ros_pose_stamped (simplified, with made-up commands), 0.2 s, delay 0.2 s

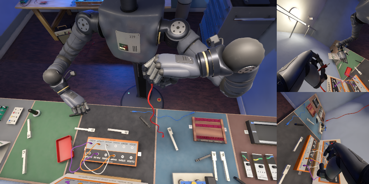R 484 -170 282, 48 3 -88, 10 99 8, 15, tips 17 26 107, 17 68 108, 6 44 74, -10 40 66, -22 38 59. L 418 179 602, 34 -50 -80, 3 86 -52, 0, tips 18 -36 106, 19 -55 108, 7 -45 63, -10 -43 56, -22 -42 51. Base. Camera 621 221 944, -43 -17 -88, -26 96 -6
right_pose: {position: {x: 0.4843, y: -0.1695, z: 0.2819}, orientation: {x: 0.060, y: 0.967, z: 0.028, w: 0.245}}
right_gripper: {position: 0.0148}
right_thumb: {thumb_x: 0.0174, thumb_y: 0.0261, thumb_z: 0.1067}
right_index: {index_x: 0.0171, index_y: 0.0682, index_z: 0.1077}
right_middle: {middle_x: 0.0060, middle_y: 0.0436, middle_z: 0.0742}
right_ring: {ring_x: -0.0099, ring_y: 0.0402, ring_z: 0.0660}
right_little: {little_x: -0.0215, little_y: 0.0385, little_z: 0.0591}
left_pose: {position: {x: 0.4180, y: 0.1789, z: 0.6024}, orientation: {x: -0.031, y: 0.948, z: -0.267, w: 0.172}}
left_gripper: {position: 0.0000}
left_thumb: {thumb_x: 0.0176, thumb_y: -0.0363, thumb_z: 0.1058}
left_index: {index_x: 0.0192, index_y: -0.0555, index_z: 0.1078}
left_middle: {middle_x: 0.0065, middle_y: -0.0447, middle_z: 0.0626}
left_ring: {ring_x: -0.0100, ring_y: -0.0431, ring_z: 0.0562}
left_little: {little_x: -0.0219, little_y: -0.0419, little_z: 0.0511}
base: {forward: 0.0000, left: 0.0000, turn_left: 0.000}

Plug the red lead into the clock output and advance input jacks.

right_pose: {position: {x: 0.4844, y: -0.1698, z: 0.2818}, orientation: {x: 0.060, y: 0.967, z: 0.029, w: 0.245}}
right_gripper: {position: 0.0150}
right_index: {index_x: 0.0164, index_y: 0.0680, index_z: 0.1083}
right_middle: {middle_x: 0.0057, middle_y: 0.0431, middle_z: 0.0737}
right_ring: {ring_x: -0.0099, ring_y: 0.0403, ring_z: 0.0660}
right_little: {little_x: -0.0213, little_y: 0.0385, little_z: 0.0591}
left_pose: {position: {x: 0.4241, y: 0.0991, z: 0.6055}, orientation: {x: 0.087, y: 0.963, z: -0.194, w: 0.168}}
left_gripper: {position: 0.0005}
left_thumb: {thumb_x: 0.0194, thumb_y: -0.0475, thumb_z: 0.1008}
left_index: {index_x: 0.0216, index_y: -0.0417, index_z: 0.0978}
left_middle: {middle_x: 0.0065, middle_y: -0.0447, middle_z: 0.0625}
left_ring: {ring_x: -0.0102, ring_y: -0.0426, ring_z: 0.0558}
left_little: {little_x: -0.0215, little_y: -0.0419, little_z: 0.0511}
